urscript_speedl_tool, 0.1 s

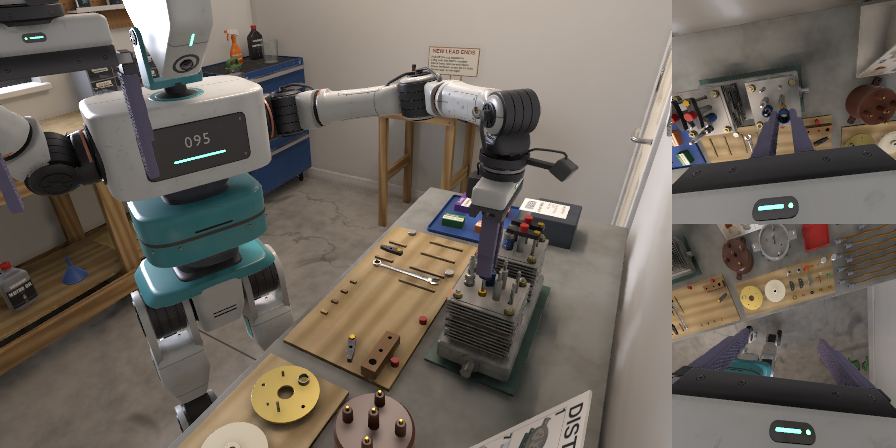R -289 192 448, 0 100 0, -84 0 -55, 128. L 236 440 605, 0 100 0, -54 0 -84, 21. Base. Camera 652, -2 50 87, 100 5 0

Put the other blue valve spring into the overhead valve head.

speedl(in_tool([0.000, 0.000, 0.000, 0.00, 0.00, 0.00]), a=5) # right
rq_move(0) # right
speedl(in_tool([-0.001, -0.007, 0.016, 0.00, 0.00, 0.00]), a=5) # left
rq_move(219) # left
set_base([0.000, 0.000, 0.00])
